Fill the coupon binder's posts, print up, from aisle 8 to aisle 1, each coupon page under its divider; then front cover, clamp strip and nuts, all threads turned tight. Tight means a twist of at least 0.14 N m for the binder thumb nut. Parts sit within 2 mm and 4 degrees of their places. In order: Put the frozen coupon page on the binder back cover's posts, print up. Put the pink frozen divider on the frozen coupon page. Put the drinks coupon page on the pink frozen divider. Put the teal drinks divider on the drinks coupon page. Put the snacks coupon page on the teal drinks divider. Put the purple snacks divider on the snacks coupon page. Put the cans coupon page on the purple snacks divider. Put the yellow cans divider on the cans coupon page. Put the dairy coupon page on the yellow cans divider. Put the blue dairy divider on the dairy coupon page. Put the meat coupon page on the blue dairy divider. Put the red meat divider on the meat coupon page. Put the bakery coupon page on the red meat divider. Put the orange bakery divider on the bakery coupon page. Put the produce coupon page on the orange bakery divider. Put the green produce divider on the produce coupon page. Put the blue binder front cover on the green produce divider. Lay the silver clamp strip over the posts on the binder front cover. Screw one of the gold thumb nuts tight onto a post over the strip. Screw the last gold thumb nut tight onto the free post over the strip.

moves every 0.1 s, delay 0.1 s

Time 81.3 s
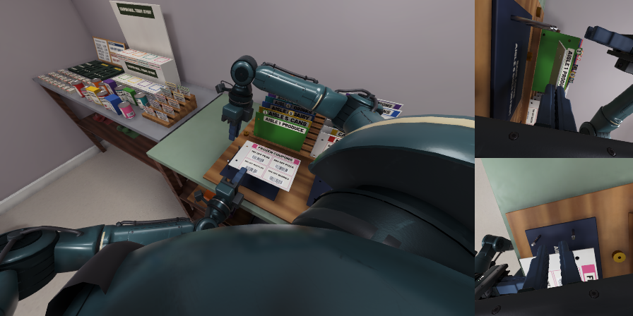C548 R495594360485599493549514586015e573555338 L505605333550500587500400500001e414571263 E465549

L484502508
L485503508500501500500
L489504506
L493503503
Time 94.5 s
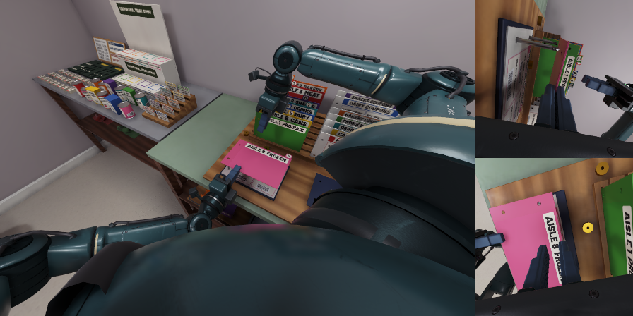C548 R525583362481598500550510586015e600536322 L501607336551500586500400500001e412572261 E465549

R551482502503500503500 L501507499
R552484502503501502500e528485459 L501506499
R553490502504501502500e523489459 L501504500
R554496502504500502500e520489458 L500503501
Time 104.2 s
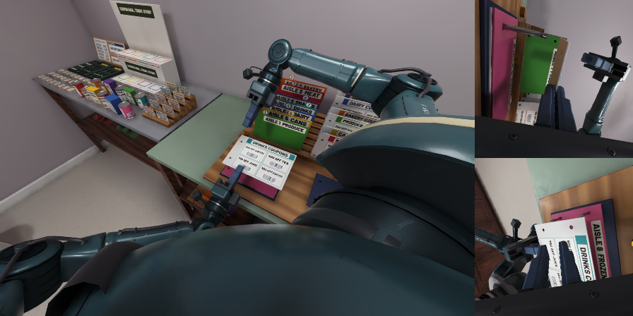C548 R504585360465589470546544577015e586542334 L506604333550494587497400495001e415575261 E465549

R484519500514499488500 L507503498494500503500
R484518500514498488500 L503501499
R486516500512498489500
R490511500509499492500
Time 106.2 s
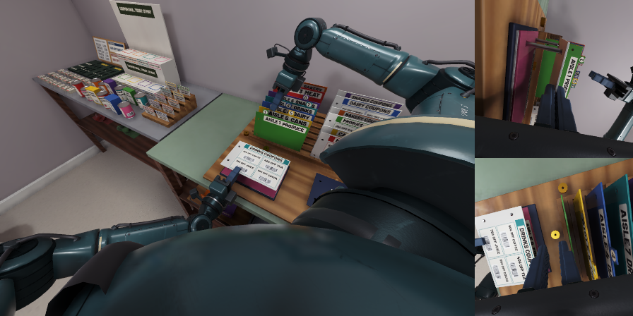C548 R536576381476597508549506587015e601535321 L501609336551500586499400500001e413575260 E465549

R547500524505501503500 L500502501500499500500
R544499523505501502500 L500501501
R535500518504500502500 L499500500
R523500512503500501500 L499500499
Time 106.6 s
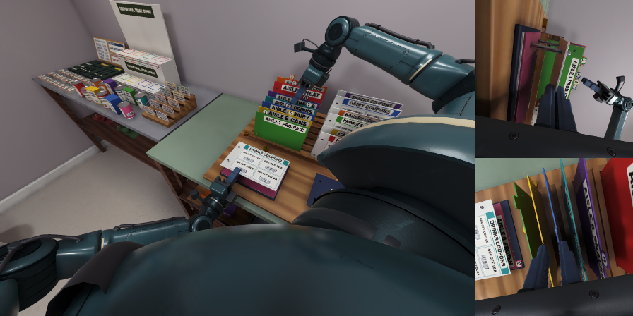C548 R555575391472595514550502586015e605533316 L501610336550500587500400500001e414575260 E465549

R512500506 L500500499500501500500
R504500502501500500500 L501500499
R500500500 L500501500
L500501501
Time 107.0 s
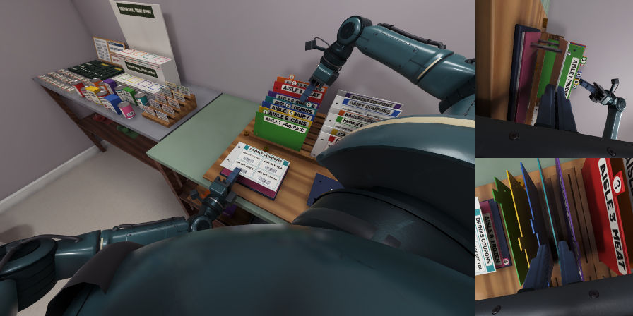C548 R560575393471594516550500587015e606533315 L501610336551500586500400500001e413575260 E465549

hold
L500500500
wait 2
R500505500 L500503500
R500510500 L500505500
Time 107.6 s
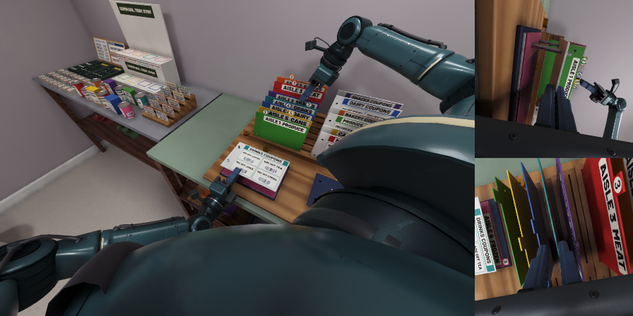C548 R559576393471594516550500587015e606533315 L501610336551500586500400500001e414575260 E465549

R500517501 L500508500
R500521501 L500511500
R500520501 L500510499
R500514500 L500507500
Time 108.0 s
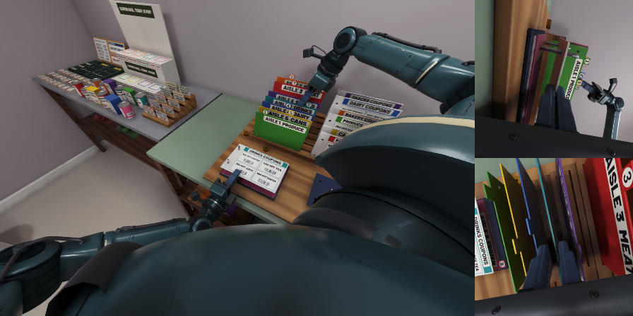C548 R559583393471594516550500587015e606533315 L501614336551500586500400500001e415577259 E465549

R500507500 L500503500
hold
hold
hold
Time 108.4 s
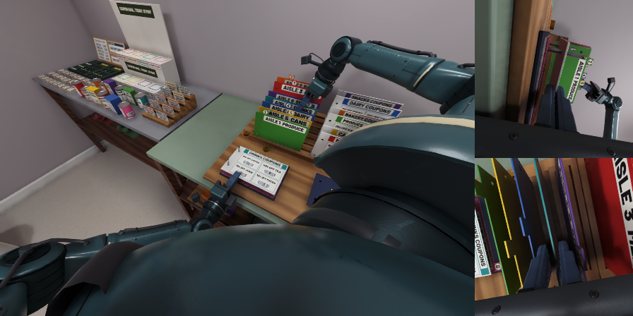C548 R559586393471594516550500587015e606533315 L501616336551500586500400500001e415578259 E465549

R500500500500500500484 L500500500500499500516
hold
hold
hold
hold
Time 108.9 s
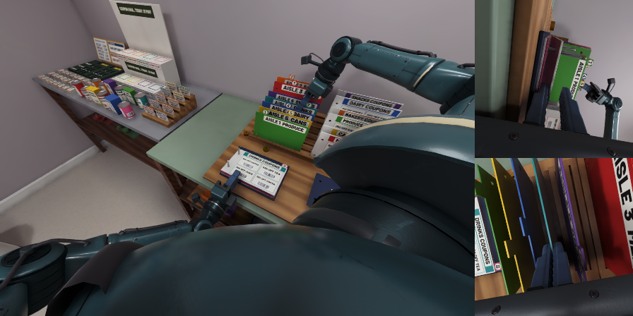C548 R559586393471594516550500587002e606533315 L501616336550500587500400500018e415578259 E465549

R500499500
R500494500 L500500499
R499486500 L501500497
R499475500 L502500493
R499463500 L504499488
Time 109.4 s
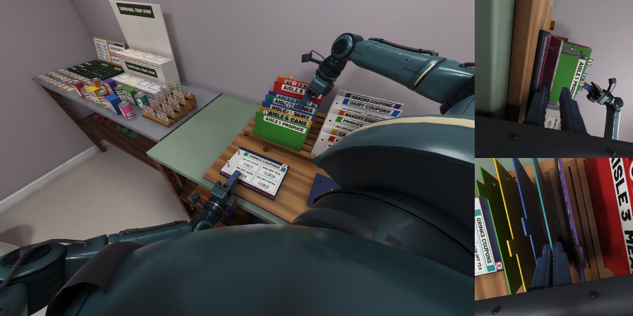C548 R559582393471594516550500587002e606533315 L501616335550500587500400500018e415578258 E465549

R500453500 L506499484
R500448500 L507500481e499502497
R500446500 L505498482502500499500
R500445501 L502492484504500498500
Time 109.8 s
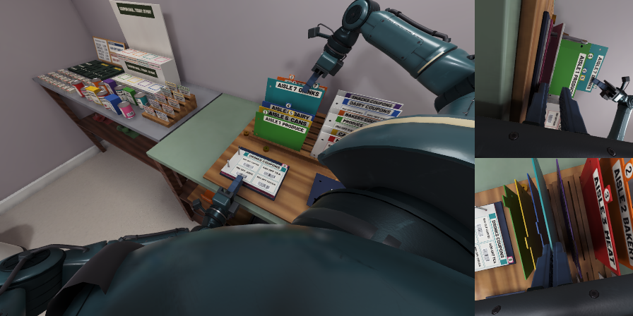C548 R559562393471594516550500587002e603533319 L504615328550500587499400500017e414580257 E465549

R499450499 L496485488508500495500
R496457496498500501500e484494516 L490476492512500493500e497503496
R492471489494500504500 L486471494515500491500
R487490480490500506500 L484468495517501491500
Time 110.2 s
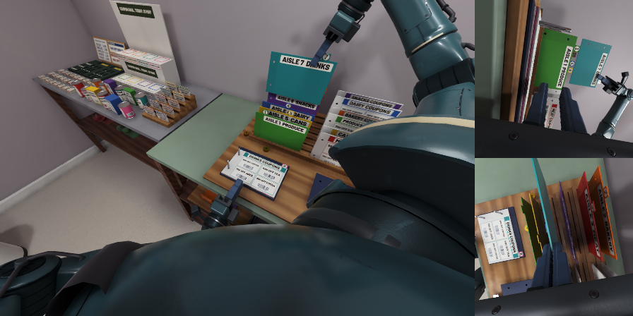C548 R558542392470594514550503586002e597532326 L501608324549484586492401487017e412580254 E465549

R482506473486500508500 L483469495517500491500
R480512469484500510500 L484470495517500491500
R479515467484500510500 L487474495514500492500
R478518466484500510500 L490481497510500494500e499497502
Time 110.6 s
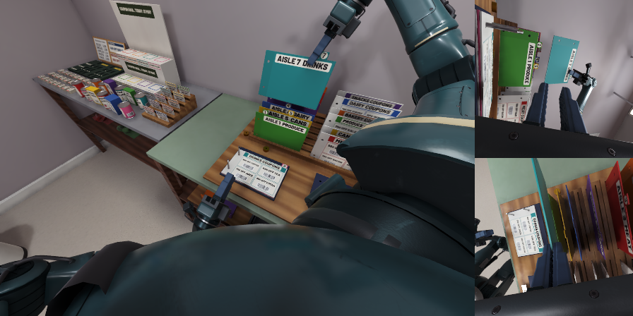C548 R549545379457590493548529583002e600533323 L494594321545456578477410462017e409580252 E465549

R477521465484500510500 L494489498506500496500
R476525464483500510500
R476527463483500510500 L499499500
R476528463483500510500
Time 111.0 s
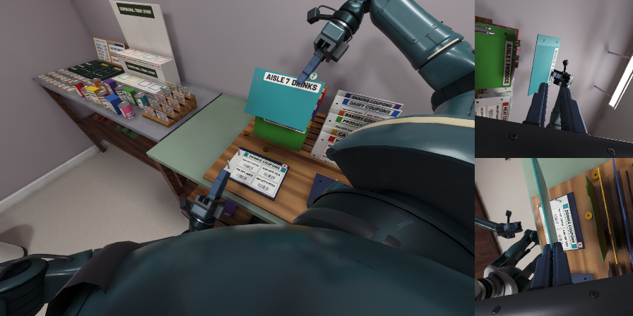C548 R539555364445579473542554573002e606533316 L492591321543450575474413457017e409580253 E465549

R476528463483500510500 L500500500
R476528463483500510500
R476528463483500510500 L501500501
R476527465484500510500 L501499502
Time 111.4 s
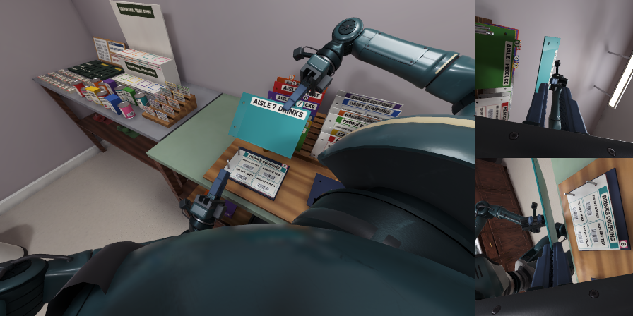C548 R531565350436564457534573559002e609531311 L492591321543450575474413457017e409580253 E465549

R479524470486500508500 L503496506
R485517478490501506500 L505493510
R492510487494501504500 L506493511
R497504494 L505494509
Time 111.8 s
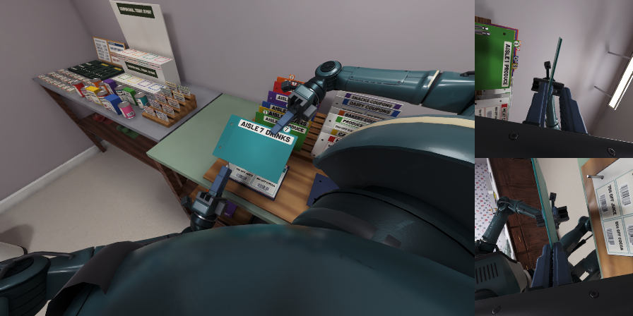C548 R523574338430548447526586544002e609531310 L494589324543450575474413457017e411579255 E465549

L503496506
hold
hold
hold
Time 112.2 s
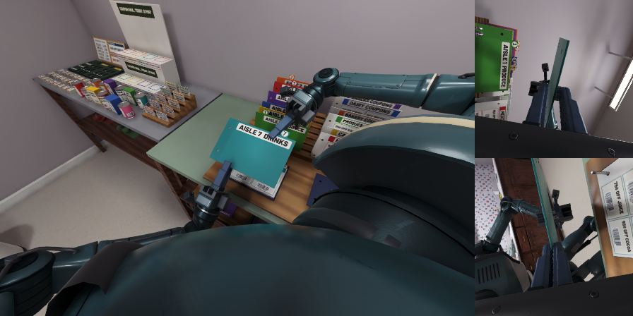C548 R522575337429547447525587543002e609531310 L495587326543450575474413457017e412579256 E465549

L500500500500500500482
hold
hold
hold
hold
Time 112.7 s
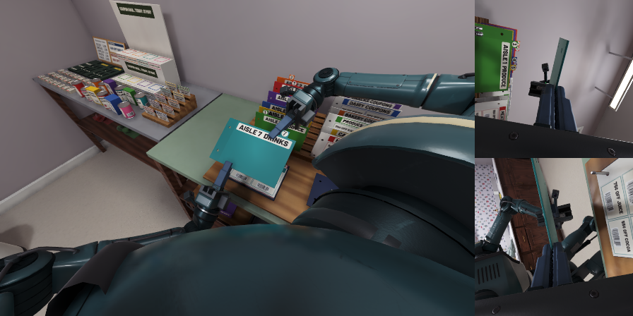C548 R522575338429547447525586543002e609531310 L495587326543450575474413457001e412579256 E465549

hold
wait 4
R500500500500500500514
hold
hold
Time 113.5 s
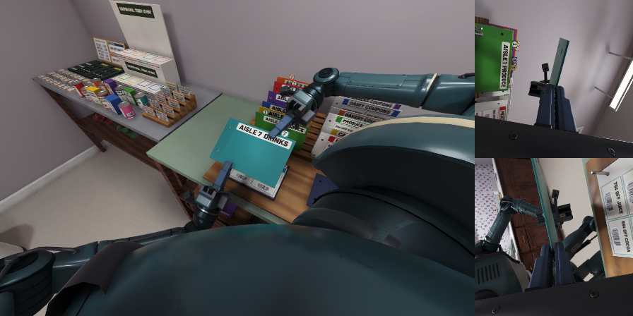C548 R522575338429547447525586543015e609531310 L495587326543450575475413457001e412579256 E465549

hold
R501499501
R502497504
R506492511
R513485522
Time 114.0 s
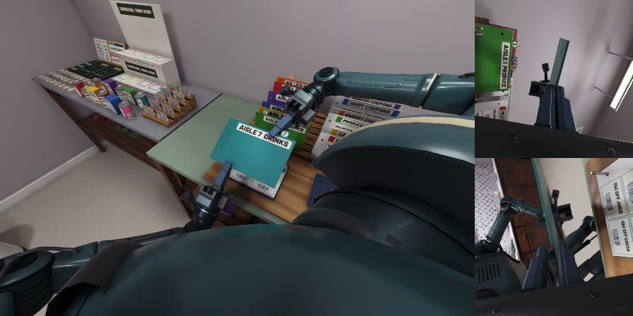C548 R523574339429547447525586543016e609532311 L495587326543450575475413457001e412579256 E465549

R513482529501499499500
R506487530503498497500
R492497527506497493500 L502504502498500501500
R478509522510496490500 L504510505495500503500
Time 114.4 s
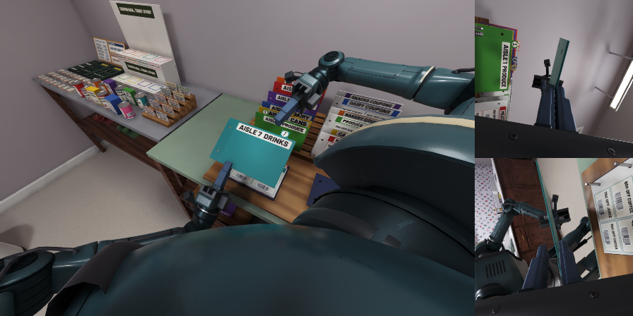C548 R527568350432551447527584546016e604535317 L495588326543451575475413457001e412579256 E465549

R469517518512495488500 L507516509491500505500e502498504
R466521516513495487500e473509528 L510522512487500507500e503497505
R468521514514495487500 L513526513485500508500e504497505
R473520510514496488500 L513526512484500509500
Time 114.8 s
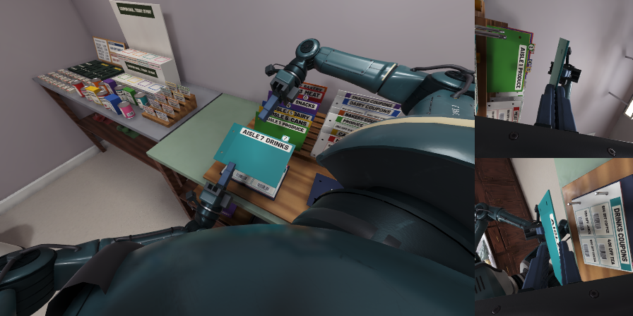C548 R514575358446570453537569562016e593538329 L498595330547466582482406471001e413578257 E465549

R478521505514498488500 L515522508484500509500
R482521501514499487500 L517515502485500509500
R483520499514498487500 L516510498487500508500
R483519499514498487500 L512506497490500505500
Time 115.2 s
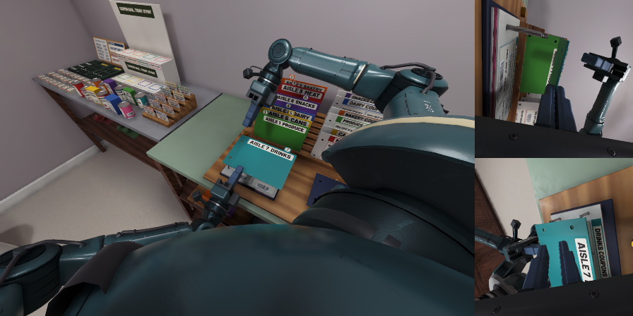C548 R505583360463587468545547576016e586540334 L505603333550491586495400493001e415577259 E465549

R484519500514499488500 L507503498494500503500
R484519500514499488500 L503501499
R487516500512499489500
R490511500509499492500
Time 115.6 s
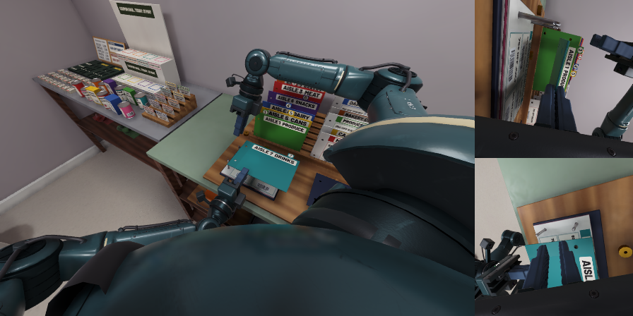C548 R498591360480597486549523584016e578541339 L508605332550500587500400500001e415576260 E465549

R494507500506499496500 L500500500
hold
hold
hold
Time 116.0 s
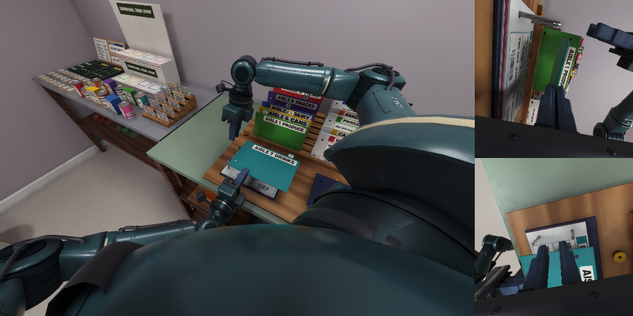C548 R496594360485599493550514586016e576542340 L508605332550500587500400500001e415576260 E465549

R508495503 L497500502
R518490506501500500500 L493500504
R531484509502500501500 L487501506
R541479512502500502500 L485502508500499500500
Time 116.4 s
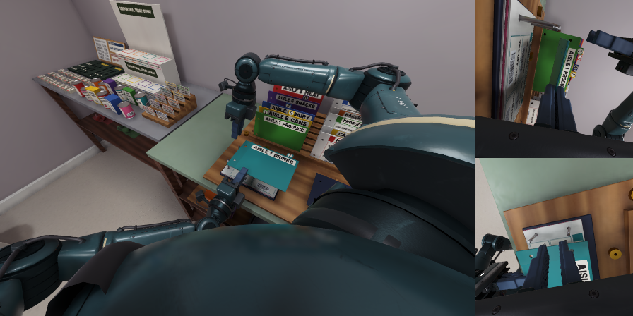C548 R501591361485599494549513586016e581540337 L506605333550500587500400500001e414575260 E465549

R547476514503500502500 L487503507
R547475515503500502500 L492504505
R547476514503500502500 L496506502
R548479515503501502500 L499507500
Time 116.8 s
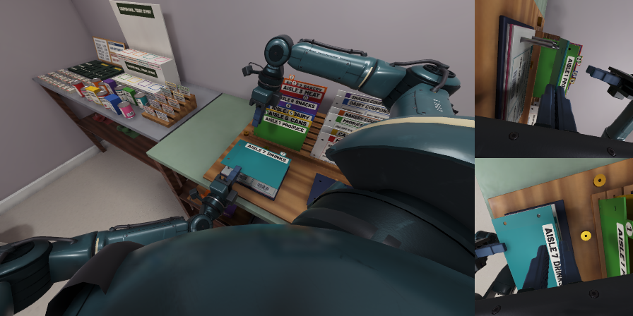C548 R520581368482598498549511586016e595536327 L501607336549500587500400500001e412575259 E465549

R550483515503501501500 L500507499
R551488516503500501500 L501506500500501500500
R552492516503500502500 L501504500
R553494516503500502500 L501503500
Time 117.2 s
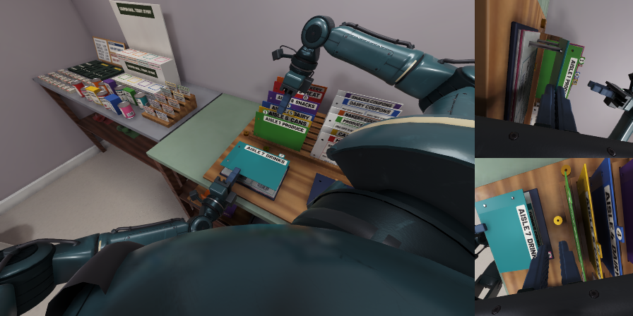C548 R541574374479598502549508587016e605534317 L501609335550500587500400500001e413576258 E465549

R552493516503500501500 L500502501500499500500
R552493517503500501500 L499501501
R553494517504500502500e509500487 L498501500
R553494516504501502500e508502489 L499500499
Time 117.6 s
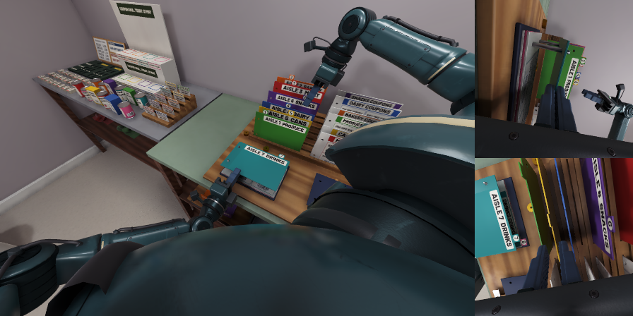C548 R567571382476597507549506587016e609532310 L501610336549500587500400500001e413577258 E465549

R553493516504501501500e504502494 L500500499
R552493516503500501500 L501500499500501500500
R553494516503500501500 L501501500
R552494517504500502500
